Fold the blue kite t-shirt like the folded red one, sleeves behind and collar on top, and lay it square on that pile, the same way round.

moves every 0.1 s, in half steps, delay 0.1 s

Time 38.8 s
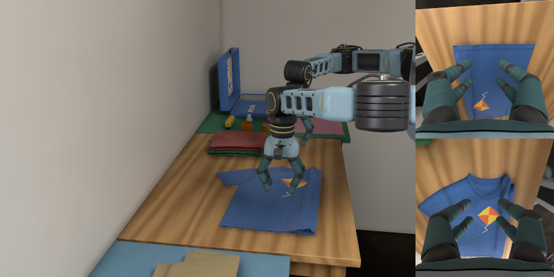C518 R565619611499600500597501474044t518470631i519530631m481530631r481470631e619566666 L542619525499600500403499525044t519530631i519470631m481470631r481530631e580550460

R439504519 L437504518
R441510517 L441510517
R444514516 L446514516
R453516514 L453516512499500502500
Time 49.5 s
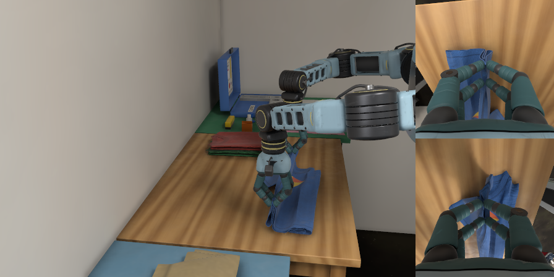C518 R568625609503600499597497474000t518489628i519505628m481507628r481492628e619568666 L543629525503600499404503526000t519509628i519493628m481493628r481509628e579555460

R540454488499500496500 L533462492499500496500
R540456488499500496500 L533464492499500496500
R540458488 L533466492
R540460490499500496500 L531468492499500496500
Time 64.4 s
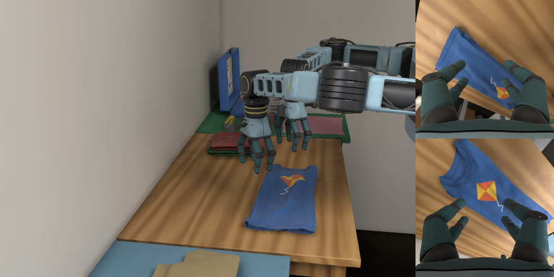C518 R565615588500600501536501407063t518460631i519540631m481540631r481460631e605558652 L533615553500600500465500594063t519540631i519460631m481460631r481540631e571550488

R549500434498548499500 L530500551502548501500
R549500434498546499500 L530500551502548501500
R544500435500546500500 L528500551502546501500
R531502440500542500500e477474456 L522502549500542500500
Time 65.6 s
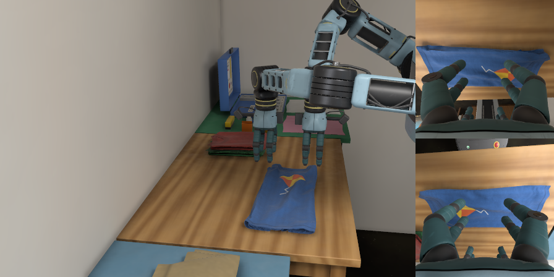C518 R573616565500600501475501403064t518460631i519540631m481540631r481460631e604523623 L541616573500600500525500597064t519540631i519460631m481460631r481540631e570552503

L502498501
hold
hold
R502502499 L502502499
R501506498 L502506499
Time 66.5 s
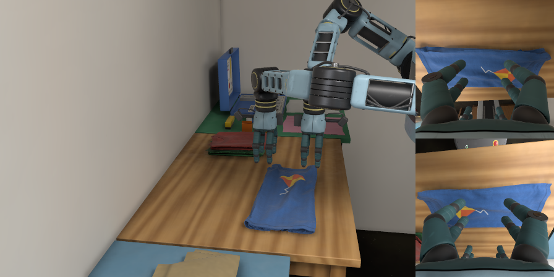C518 R573618565500600500474500403064t518460631i519540631m481540631r481460631e604523622 L541618574500600500526500597064t519540631i519460631m481460631r481540631e570553503

R498536499e491506479 L505536497
R498540499e490510477 L503540495501500498500
R496542499499500502500e488512474 L503544495
R496546499e489514472 L505546495
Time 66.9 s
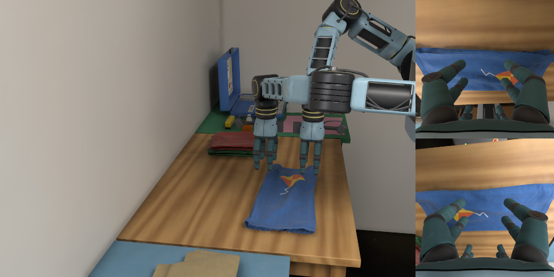C518 R572624565499600500474500403064t518460631i519540631m481540631r481460631e602524618 L541624573501600500526500597064t519540631i519460631m481460631r481540631e570556503

R497546497501500502500 L505546497
R497546497 L505546497
R496544499e489518472 L505546495498500499500
R498544499499500502500e491516473 L505544495
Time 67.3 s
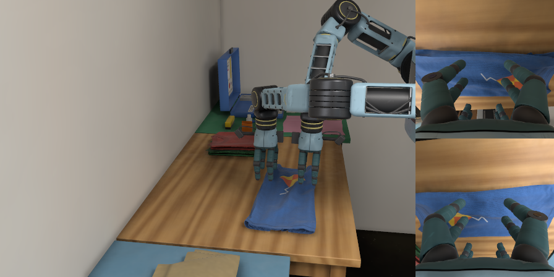C518 R571632564499600501474501403064t518460631i519540631m481540631r481460631e600527614 L542632572502600500526500597064t519540631i519460631m481460631r481540631e570560504

R498542499499500504500 L505542497
R498538499 L503536497501500498500
R498532499 L503532497
R498526499 L503528497
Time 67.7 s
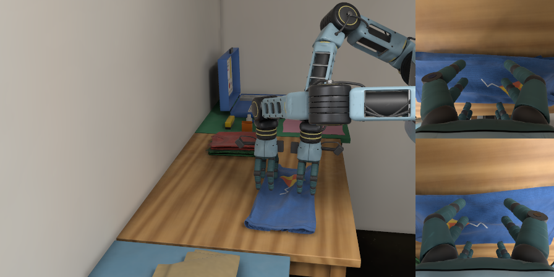C518 R570639564497600501474500403064t518460631i519540631m481540631r481460631e599530610 L542639572503600499526500597064t519540631i519460631m481460631r481540631e570564504

R498520499e494512484 L502520499
R500514500e497506487 L502514499
Re498504491
hold
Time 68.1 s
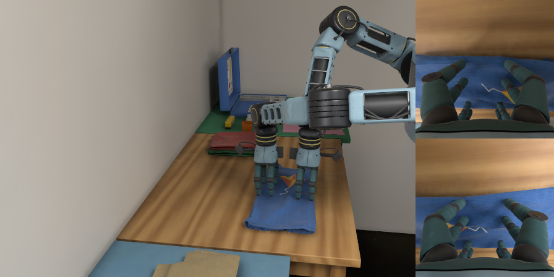C518 R570642564497600501474500403064t518460631i519540631m481540631r481460631e599531608 L542642572503600500526500597064t519540631i519460631m481460631r481540631e570565505

hold
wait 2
R502502501 L502500499
L502502499
R502504501 L502506499
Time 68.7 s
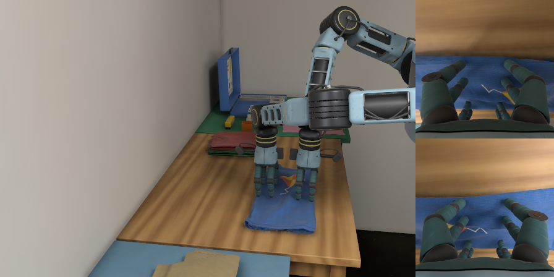C518 R570643564497600500474500403064t518460631i519540631m481540631r481460631e599531608 L542643572503600500526500597064t519540631i519460631m481460631r481540631e570565504

R502506499 L502506501
R502506499 L502506501
R502506501 L502506501
R504506501
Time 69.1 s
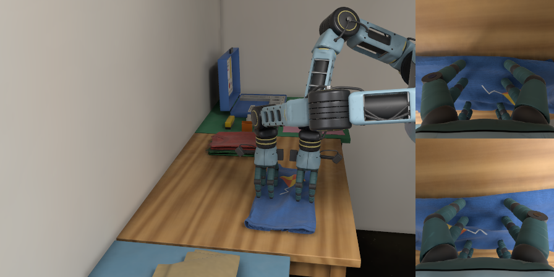C518 R570644564497600500474500403064t518460631i519540631m481540631r481460631e598532607 L542644572503600500526500597064t519540631i519460631m481460631r481540631e570566505

R504506499 L504504501
R507504498 L504504501
R507504498 L502506499
R509504498 L502506499
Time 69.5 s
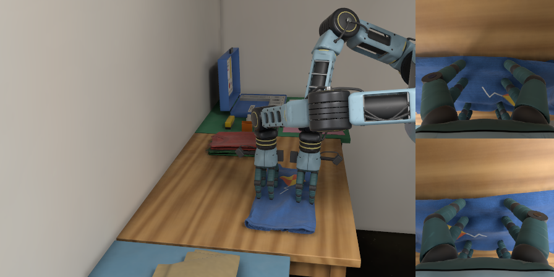C518 R570645564497600501474500403064t518460631i519540631m481540631r481460631e598532607 L542645572503600500526500597064t519540631i519460631m481460631r481540631e570566505

L502506499
R506502500 L502506501
hold
hold
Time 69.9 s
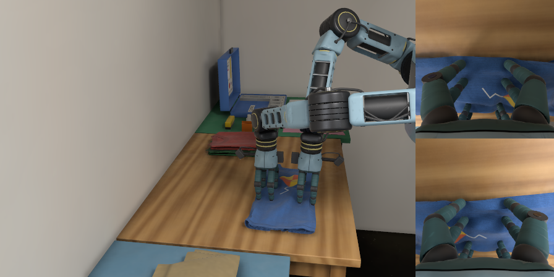C518 R571645564497600501474500403064t518460631i519540631m481540631r481460631e598532606 L542646572503600500526499597063t519540631i519460631m481460631r481540631e570567505

hold
Re503496488
hold
R502502501
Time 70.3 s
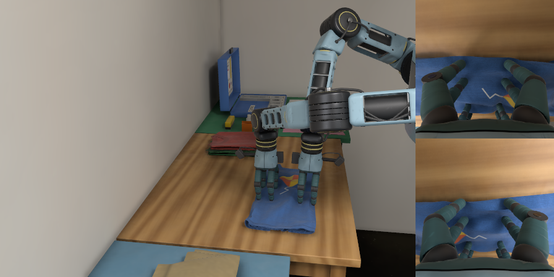C518 R571645564497600500474500403064t518460631i519540631m481540631r481460631e599531605 L542646572503600500526499597064t519540631i519460631m481460631r481540631e570567505

R502504501r500499499 L502504499
R500506500
Lt499501500
R502504501r500499500
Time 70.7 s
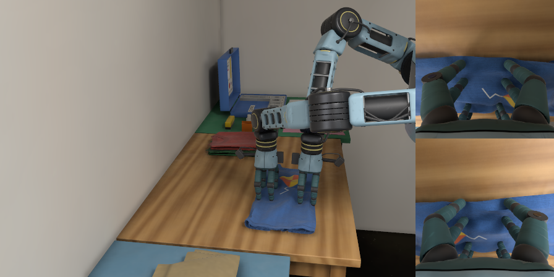C518 R571646564497600501474500403064t518460631i519540631m481540631r481460630e599531604 L542646572503600500526499597064t518540631i519460631m481460631r481540631e570567505

R502504501 Li500499501
L502506501m500499501
Rr500499501
Rm500501500 Li500499500
R502504501500500500500i500499500m500499500r500501501 L502504499
Rt500507499i500489499m500489499r500512499 Lt501491499i500514499m500514499r500486499
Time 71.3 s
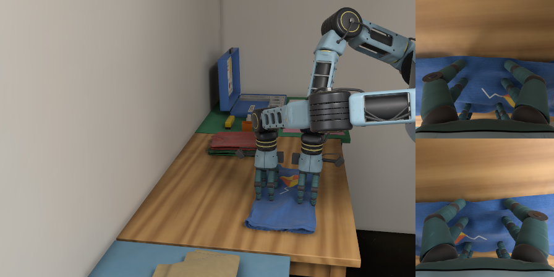C518 R571646564497600501474500403064t518460631i519540631m481540631r481460631e599531604 L542646572503600500526500597064t518540631i519460631m481460632r481540631e570567505

Rt500515498i500477497m500477497r500523497 Lt501481497i500529494m500529494r500471494
Rt500520496i500470493m500469493r500531493 L502506499t501473494i500539488m500540488r500460488
Ri500478495m500477495r500523495 Li500530490m500530490r500470490
Rt500505499i500493498m500492498r500509498 Lt500493498i500511496m500511496r500489496
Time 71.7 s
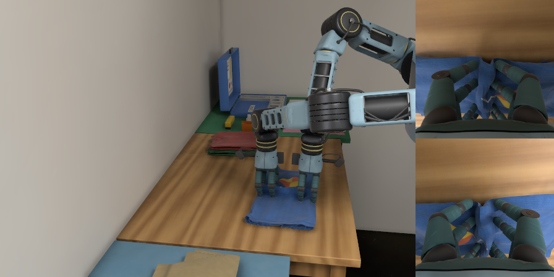C518 R571646564497600501474500403020t518478628i519514627m481515627r481485627e599531604 L542646572503600500526500597008t519516627i519492624m481489625r481510625e570567505

Rt500492502i500512503m500511503r500489503 L502498501t500511503i500485505m500489503r500512504
R502500499t500485504i500522505m500521505r500479505 Lt500520505i500471508m500477505r500524506
Rt500486503i500521504m500522504r500478504 Lt500519504i500472507m500474505r500526506
Rt500490501m500520502r500480502 Lt500513502m500476503r500524503
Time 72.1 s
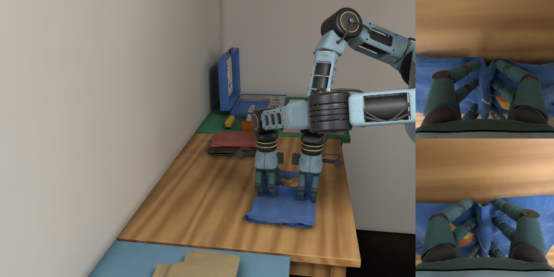C518 R571646564497600501474500403045t518467631i519529630m481527630r481473630e599531604 L543646572503600500526500597041t519531631i519474630m481474630r481527630e570567505

Rt500493500m500516501r500483501 Lt499508500i500487501m500482501r500518501
Rm500512500r500487500 Lt500502500i500490501m500487501r500513500
Rt500499500i500499500m500505500r500495500 Li500497500m500495500r500505500
Rt500510499i500486498m500485499r500516499 L501506498t500489499i500515498m500516499r500484499
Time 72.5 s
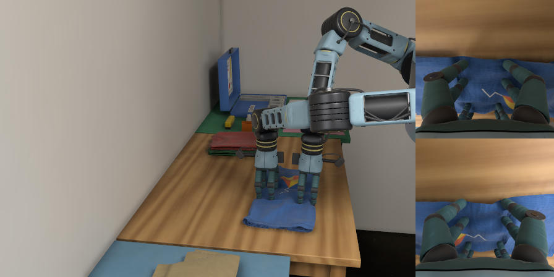C518 R571646564496600501474500403058t518461631i519535631m481540631r481460630e599531604 L543646572503600500526500597058t519537631i519464631m481459631r481540631e570567505

Rt500523496i500469491m500465492r500535492 Lt500478496i500534491m500536492r500465492
Rt500532490i500456480m500451481r500549481 Lt500469490i500547480m500550481r500451481
R501506502t500526490i500464481m500459481r500541481 L502504501t500474490i500538481m500541481r500459481
Rt500510496i500485492m500483491r500517491 L502500501t500490496i500515492m500517491r500483491
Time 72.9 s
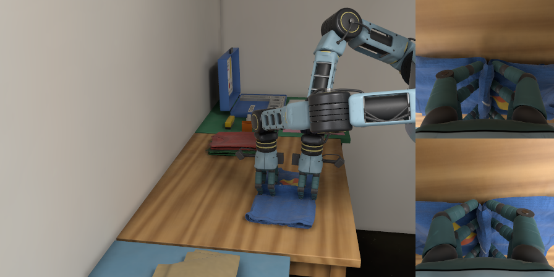C518 R571647564497600501474500403000t518487625i519502621m481510625r481491624e599532604 L542647572503600500526500597000t519513625i519497622m481490625r481510625e570567505

Rt500492504i500511507m500504503r500496503 Lt500507503i500490505m500496502r500504502
Rt500482506i500527510m500520506r500480506 Lt500517506i500474509m500480506r500520506
Rt500480506i500531510m500523506r500476507 Lt500519505i500470508m500477506r500523506
Ri500523506m500524505r500475505 Lm500476505r500524505
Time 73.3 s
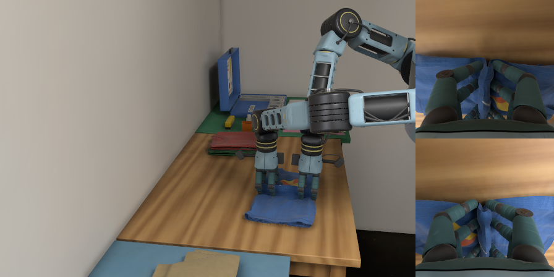C518 R571646564497600501474500403030t518474630i519521629m481521629r481479629e599531604 L542646572503600500526499597030t519526630i519480629m481478629r481522629e570567505

Rt500491502i500512502m500520503r500480503 Lt500509501i500484502m500481502r500519502
Rt500494500i500507500m500515501r500483501 Lt500503500i500490501m500486501r500514501
R500506500t500498500i500501500m500506500r500494501 Li500496501m500494500r500505500
Rt500509498i500488498m500487498r500513498 L500506500t500489498i500516497m500518497r500482497
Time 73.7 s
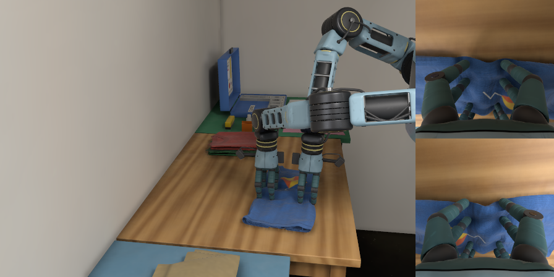C518 R571646564496600501474500403052t518465631i519533631m481537631r481464631e599531604 L543646572503600500526500597052t519534631i519466631m481462631r481538631e570567505

Rt500521495i500471492m500467492r500532492 Lt500477494i500534489m500538489r500462489
Rt500531490i500458481m500453481r500546481 Lt500468488i500547477m500550477r500450477
R502504501t500527489i500463480m500459480r500541480 Lt500475490i500536482m500538481r500462481
Rt500515496i500481492m500479491r500521491 L502502499t500488497i500515495m500518493r500482493
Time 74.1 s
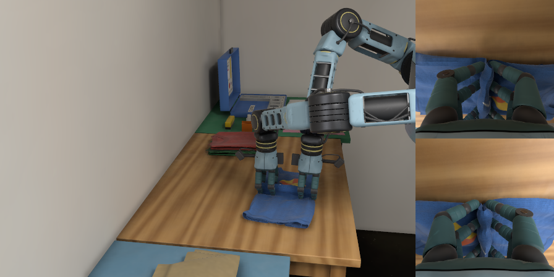C518 R571647564497600501474500403000t518488625i519503622m481510625r481490625e599532604 L542647572503600500526500597001t519512625i519495623m481491625r481510625e570567505

R504500499t500505500i500494500m500488497r500513496 Lt500495501i500505501m500510498r500490498
R502502499t500501502i500501503m500495500r500506500 L502502499t500499502i500500503m500504501r500496501
R502504501t500500501i500502503m500497500r500504500 L502504501t500500502i500498503m500502501r500498501
R502506501t500499502i500505504m500499501r500502501 L502506501t500500501i500497502m500500501r500499501
